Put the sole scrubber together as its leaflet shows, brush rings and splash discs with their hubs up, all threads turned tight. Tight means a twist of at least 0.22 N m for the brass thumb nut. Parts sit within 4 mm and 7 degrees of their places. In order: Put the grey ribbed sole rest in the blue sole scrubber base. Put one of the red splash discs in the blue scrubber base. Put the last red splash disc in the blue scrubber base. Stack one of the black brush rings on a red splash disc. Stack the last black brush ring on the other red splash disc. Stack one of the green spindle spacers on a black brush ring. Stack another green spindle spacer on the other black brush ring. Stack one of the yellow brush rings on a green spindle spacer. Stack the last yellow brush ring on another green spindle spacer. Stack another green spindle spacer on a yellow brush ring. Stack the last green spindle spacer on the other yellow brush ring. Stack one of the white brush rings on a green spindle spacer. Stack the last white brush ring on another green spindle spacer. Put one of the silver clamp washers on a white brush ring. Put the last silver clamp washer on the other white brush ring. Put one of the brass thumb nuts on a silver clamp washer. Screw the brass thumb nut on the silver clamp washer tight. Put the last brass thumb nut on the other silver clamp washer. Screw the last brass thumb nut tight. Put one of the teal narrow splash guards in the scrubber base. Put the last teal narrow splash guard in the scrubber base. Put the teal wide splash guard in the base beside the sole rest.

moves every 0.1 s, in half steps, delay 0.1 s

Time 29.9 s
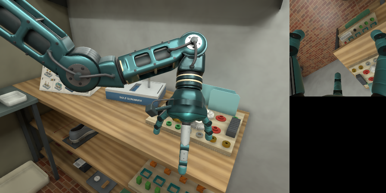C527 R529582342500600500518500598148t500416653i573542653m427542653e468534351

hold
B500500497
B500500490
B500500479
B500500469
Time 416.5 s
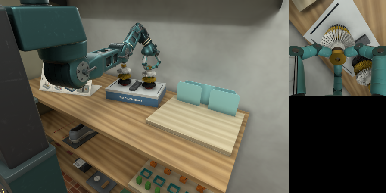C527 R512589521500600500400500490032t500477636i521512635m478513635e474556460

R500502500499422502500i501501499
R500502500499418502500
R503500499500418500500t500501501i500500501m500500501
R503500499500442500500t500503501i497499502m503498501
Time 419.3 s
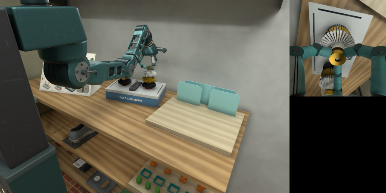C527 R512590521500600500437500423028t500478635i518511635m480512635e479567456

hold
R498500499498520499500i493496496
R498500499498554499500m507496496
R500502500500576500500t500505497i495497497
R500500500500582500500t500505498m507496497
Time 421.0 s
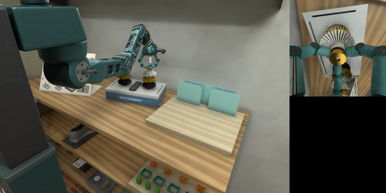C527 R512590521500600500427500431035t500474636i522512636m477513636e478566457

R501500498500470500500
R500500500500514500500t500502499i498499499m502499499
R500502500500554500500t500504497i495497496m506497496
R500502500500576500500t500506496i492495494m509495494
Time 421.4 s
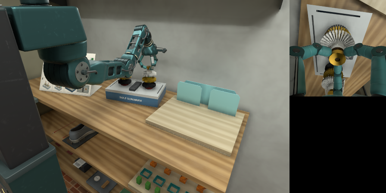C527 R512590521500600500423500436030t500477636i520511636m479512636e478566457

R500500500500582500500
R500498500500580500500t500506497i492495495m509495495
R500498500501572498500m508495495
R500498500501560498500t500504498i495497497m506497497
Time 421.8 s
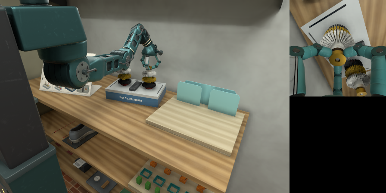C527 R512590521500600500401500490028t500478635i519511635m480512636e474555460

R500496500500536500500t500501499i498499499m502499499
R500498500500508500500t500499500i501500500m499500500
R502498501500474500500t500498500m499501500
R500498500500446500500t500498500i501501500m498501500
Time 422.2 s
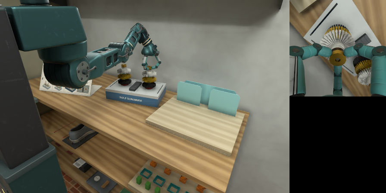C527 R512590521500600500400500497031t500477636i520512636m478512636e474552461

R500500500500430500500t500498500i501501500
R500502500500422500500t500498500
R500500500500420500500
R501500498500418500500t500500501
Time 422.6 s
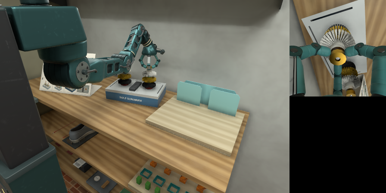C527 R512590521500600500417500444034t500474636i522512636m477513636e477565458

R501500498500438500500
R503500499500472500500t500504499i495497498m505497498
R500500500499514502500t500503500i498499500m502499500
R500502500499554502500t500502499i498499499m503498499
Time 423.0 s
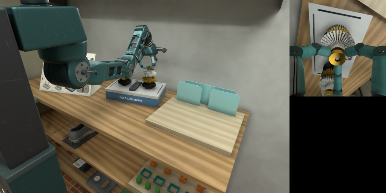C527 R512590521500600500432500427030t500477636i519511635m478512636e479567456

R500500500500576500500t500504497i495497497m507496496
R500500500500582500500t500507495i491495494m511494493
R500500500501578498500t500508496i490494494m511494493
R500498500501572498500i490494494
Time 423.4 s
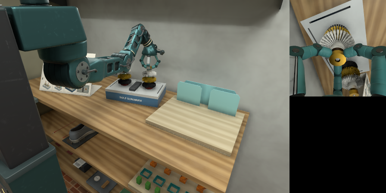C527 R512590521500600500403500476028t500478635i519511634m480512635e475559460

R500496500500562500500t500505498i493496496m508496496
R500496500498536499500t500501499i498499499m502499499
R500498500501508498500t500499500i501500500m499500500
R500498500500474500500t500498500i501501500m499501500
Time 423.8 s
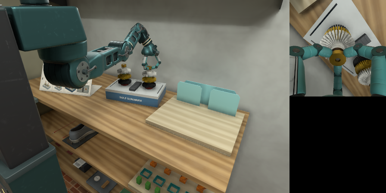C527 R512590521500600500400500505030t500478635i520511635m479512636e474549461

R500498500500446500500t500498500i501501500m499501500
R500500500500430500500t500498499
R500502500500422500500
R500500500499420502500
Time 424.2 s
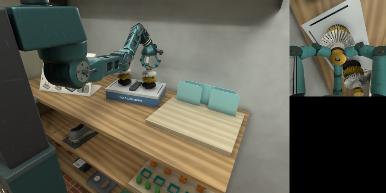C527 R512590521500600500410500457033t500475635i521512635m478513636e476563459

R503500499499418502500t500500501i501501501m500500501
R503500499500438500500t500500502
R503502499502470501500t500503500i496498498m505497498
R498500499502514501500t500508496i489494494m511493493
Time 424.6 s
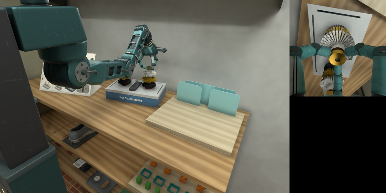C527 R513590521500600500437500423033t500475636i521512636m478513636e479567456

R498500499500554500500t500513493i483490489m517490488
R500500500500576500500t500507496i491495495m510494493
R500498500500582500500t500506498i494496497m508495496
R500498500500580500500t500506497m509495495
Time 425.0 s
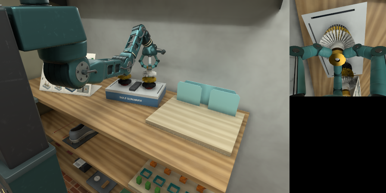C527 R512590521500600500407500462027t500478635i518510634m480512635e476562459

R501498503498572499500i493496496
R501498503498562499500t500505498i495497497m507496496
R502498501501538498500t500501500i498499499m502499499
R502498501501508498500t500499500i500500499m499500500
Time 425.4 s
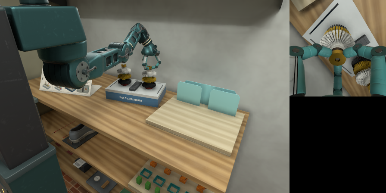C527 R512590521500600500400500506028t500478636i518511635m480512636e474548461

R502500501500472500500t500498500i501500500m499501500
R502500501500446500500t500498500i501501500m499501500
R500500500500430500500t500498500i501501500m498501500
R500500500499422502500
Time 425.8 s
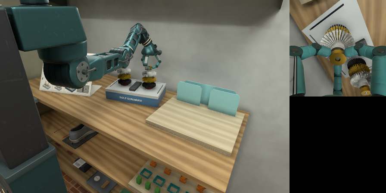C527 R512590521500600500404500472033t500475636i521512635m478513636e475560460

R502502501499418502500i500500499m500500499
R503500499500418500500t500501500i501501501m500500501
R501500498500438500500t500504501i498499502m504498501
R500500500502470501500
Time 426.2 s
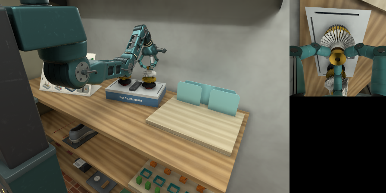C527 R513590521501600499434500425033t500476636i521512636m478513637e479567456

Rt500501500i498499500m502499499
Rt500504497i493496495m507496495
Rt500505496i492495494m508496494
Ri494496496m506496496
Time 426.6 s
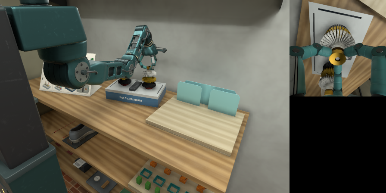C527 R512590521500600500437500422029t500478635i519511635m480512636e479568456

Rt500505498
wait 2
R501500498500522500500t500504498
R501500498500556500500i495497498m505497498
R498500499498576499500
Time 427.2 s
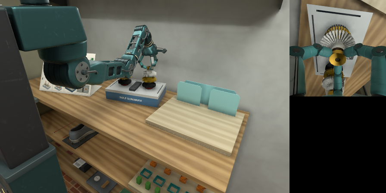C527 R512590521500600500423500436028t500478636i519511635m480512636e478566457

R498500499498580499500
R500500500500578500500i494497497m506497497
R500500500500572500500
R500500500501560498500t500503499i495497498m505497498
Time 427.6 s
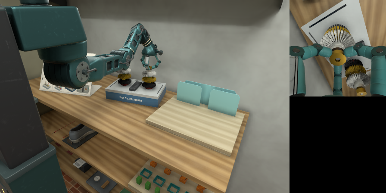C527 R512590521499600500401499490029t500478635i519511636m480512636e475555461

R500500500501536498500t500501499i499499499m501499499
R500500500500508500500t500499500i501500500m499500500
R500500500500474500500t500498500i501501500m499501500
R500500500500446500500t500498500i502501500m498501500
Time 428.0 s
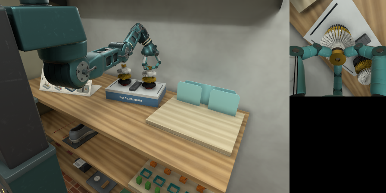C527 R512590521500600500400500497031t500477636i521512636m478512636e474553461

R500500500500430500500t500497500i502501500m498501500
R500500500500422500500
R501500498500420500500
R503500499500420500500t500501501
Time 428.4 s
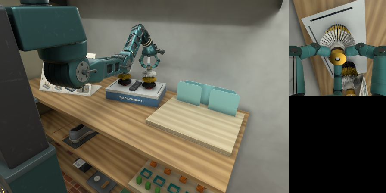C527 R512590521500600500417500444036t500474636i522513636m477513636e477565458

R502500501500438500500t500504501i497498500m504498500
R502500501500470500500
R498502499499512502500t500500499i499499500m502499500
R499500497499554502500t500502498i497498498m503498498
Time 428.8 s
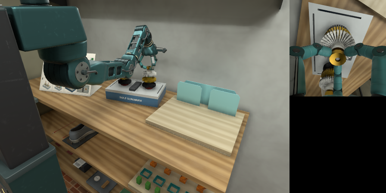C527 R512590521500600500432500426031t500477637i520512636m478512637e479567456

R500500500500578500500t500505497i494497496m507496496
R502500501501582498500t500507496i492495494m508495494
R500498500501578498500t500507497i491495495m509495495
R500498500500572500500t500506497i491495495m509495495
